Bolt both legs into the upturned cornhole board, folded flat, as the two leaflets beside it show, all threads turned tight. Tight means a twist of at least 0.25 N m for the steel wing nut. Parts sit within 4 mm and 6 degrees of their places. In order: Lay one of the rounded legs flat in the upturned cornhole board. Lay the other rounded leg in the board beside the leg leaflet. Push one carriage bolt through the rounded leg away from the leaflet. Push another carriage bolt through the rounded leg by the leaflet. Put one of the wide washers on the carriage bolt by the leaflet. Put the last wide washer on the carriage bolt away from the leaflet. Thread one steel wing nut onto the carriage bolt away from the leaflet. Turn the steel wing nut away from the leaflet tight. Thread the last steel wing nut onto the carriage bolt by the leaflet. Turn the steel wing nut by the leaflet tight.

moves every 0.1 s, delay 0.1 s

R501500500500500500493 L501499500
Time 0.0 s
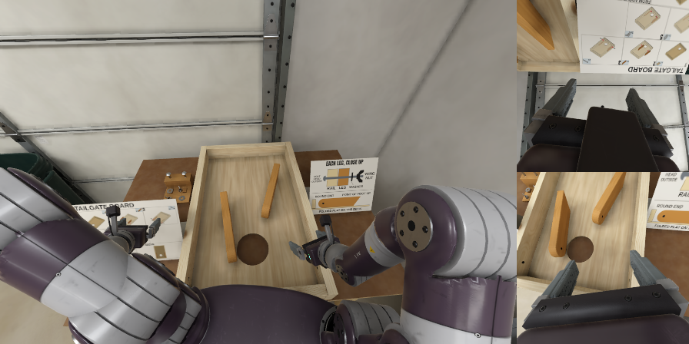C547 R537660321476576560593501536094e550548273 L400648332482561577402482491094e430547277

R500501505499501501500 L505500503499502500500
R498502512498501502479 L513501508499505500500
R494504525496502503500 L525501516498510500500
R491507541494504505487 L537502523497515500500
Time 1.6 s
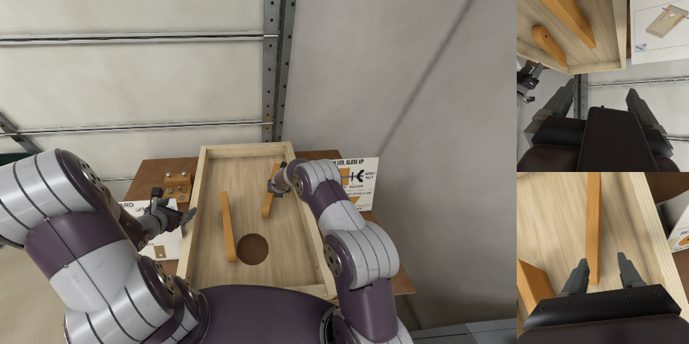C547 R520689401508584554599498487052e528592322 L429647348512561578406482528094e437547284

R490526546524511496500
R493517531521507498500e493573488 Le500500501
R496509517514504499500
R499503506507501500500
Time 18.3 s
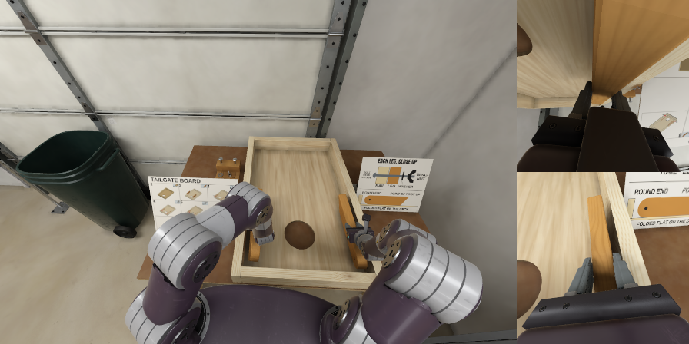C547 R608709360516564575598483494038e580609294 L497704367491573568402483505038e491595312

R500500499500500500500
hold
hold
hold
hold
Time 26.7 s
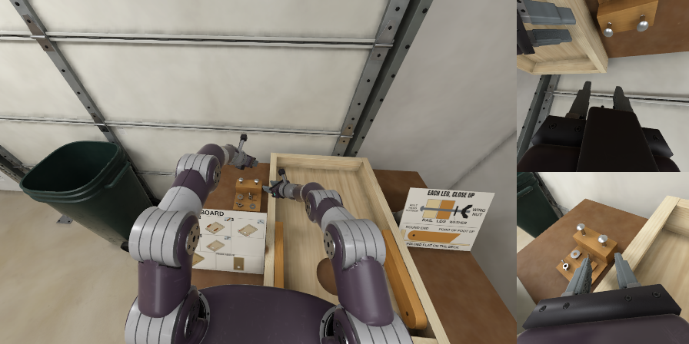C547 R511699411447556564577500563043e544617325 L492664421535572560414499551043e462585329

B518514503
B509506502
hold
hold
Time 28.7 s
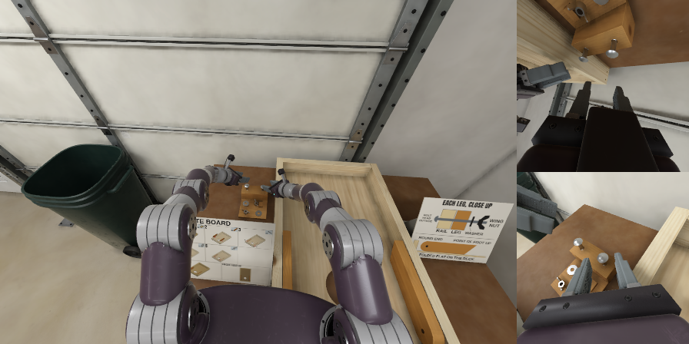C547 R511699413448556564578500563043e544619326 L480693418560562550434504575043e448621331

L493517496506502497500e492521501
L497507497
hold
hold
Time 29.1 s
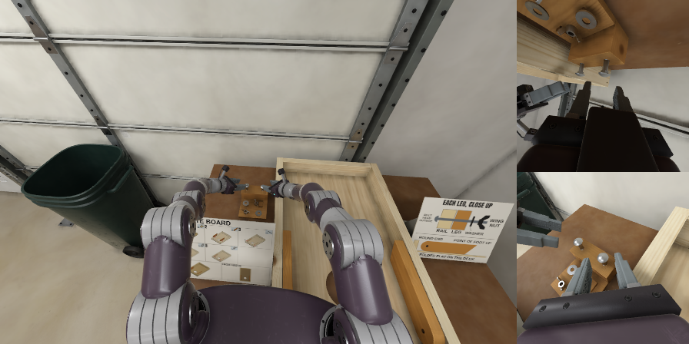C547 R511699413448556564578500563043e544618326 L477700417565556552437501577043e445625331

L501499499
hold
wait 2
R498501501 L503500501
R495504504 L506503504
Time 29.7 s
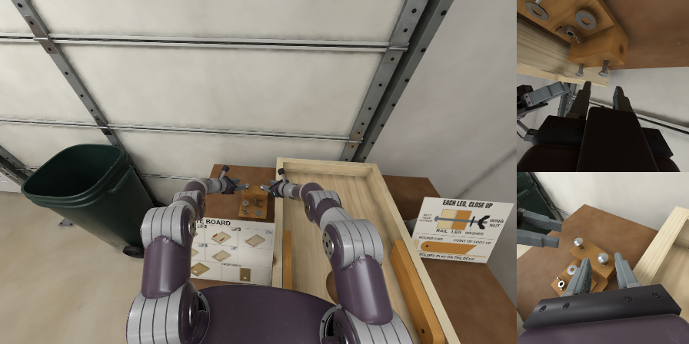C547 R510699414448556564578500563043e544619326 L477700418564556552436501577043e446626332

R491509508 L511507507501501500500
R488512512500499501500 L515510510
R489512512 L514511509
R491511509 L510509507
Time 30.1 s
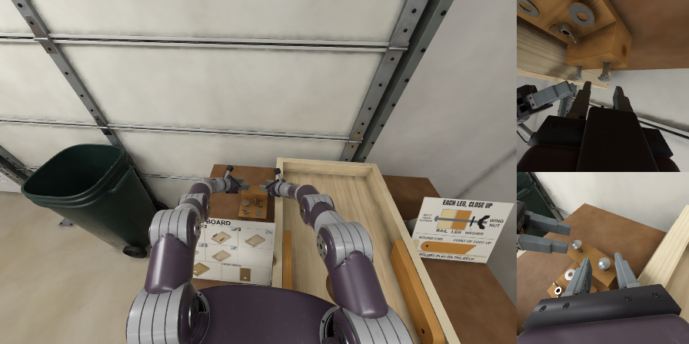C547 R505705419447556563577501564043e541628328 L483704422565556552437501578043e449633334

R494508505 L507507504
R497505501501500500469 L504504501501499500469
R499501500 Le501500502
L501500498
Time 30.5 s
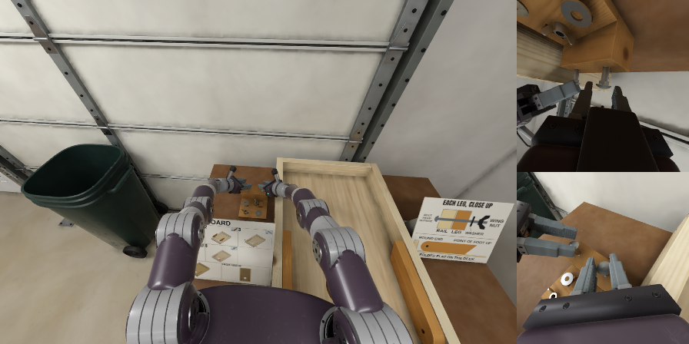C547 R503707421447556564577501564026e540633328 L485707423565555553437500578026e450637334

hold
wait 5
R501495499 L500496499
R501490499 L500491499
R500481499 L501481499
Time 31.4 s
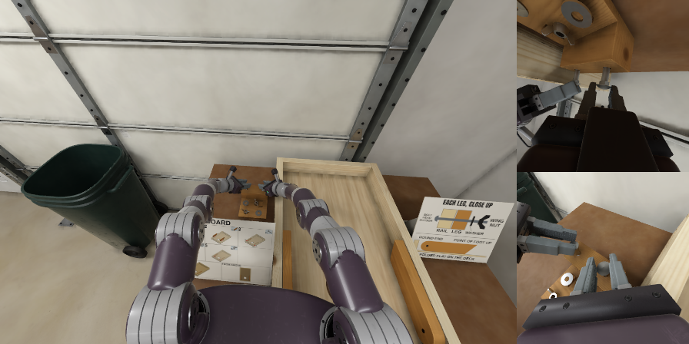C547 R504706421447556564577501564026e540631328 L485706423565555553437500577026e450634335

R500473498 L501473497
R500466498500500500500 L501466498
R500462498 L501462498
R501462498500499499500 L501461499
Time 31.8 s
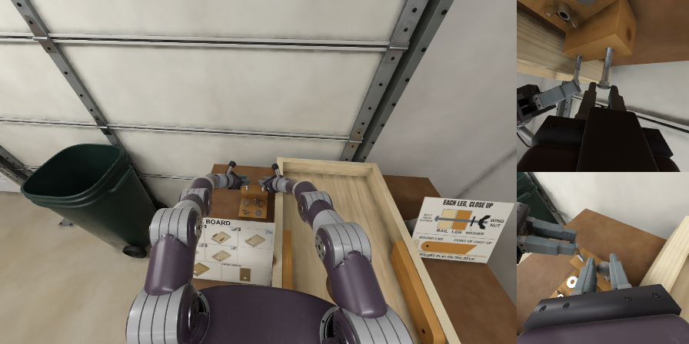C547 R503695421447556564577501563026e540618329 L485694423564555553436500577026e450621334

R503465497501497495500 L501462499
R512474492504490482500 L501463499
R522484485507483469500 L501464499
R529493482508479462500 L501469500
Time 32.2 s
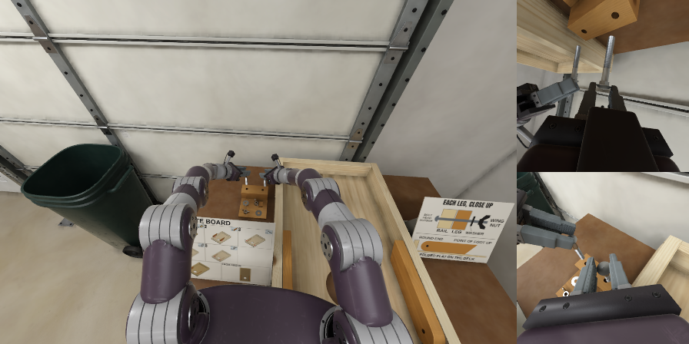C547 R506683419450561562572489568026e541606328 L485680423564555553436500577026e450610334

R532499481508479460500 L501477499
R536505481507479459500 L501487499
R539509480506479459500
R540511480506478459500
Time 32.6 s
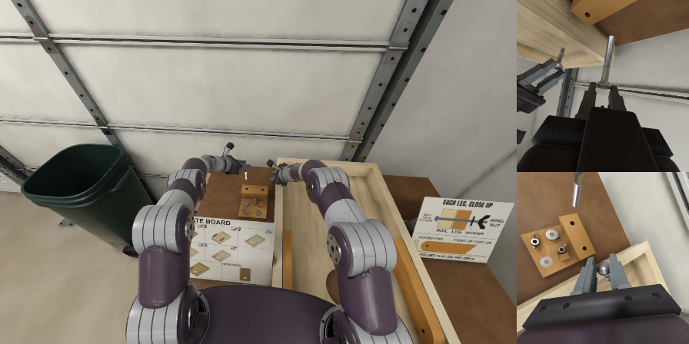C547 R522683411477578558521446581026e541592325 L485670423565555553437500577026e450603333

R541512479505478459500
R541511478505477460500
R542512476505475461500
R544511476505474462500
